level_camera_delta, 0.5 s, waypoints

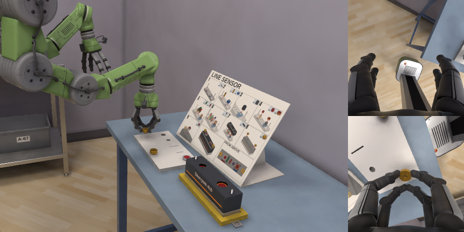R -78 543 1203, 0 100 0, -100 0 0, 18, tips 19 -18 146, 18 16 145, -18 6 146, -18 -4 146. L -324 407 1487, 22 98 0, 70 -15 -70, 126, tips 18 74 147, 18 -74 147, -18 -74 147, -18 74 147. Base. Camera 598, 2 38 93, 100 -6 0

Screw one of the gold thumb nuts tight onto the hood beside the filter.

R540464433500495500485t500523489i500468483m500466478r500533477 L500500500 B500500500
